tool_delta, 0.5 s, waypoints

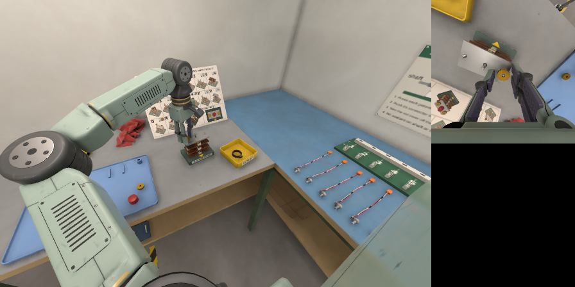R -115 399 506, 0 100 0, -52 0 -86, 33. Base. Camera 1319, 0 65 76, 100 0 0

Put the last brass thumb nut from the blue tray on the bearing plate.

R496518463500500476500 B500500500
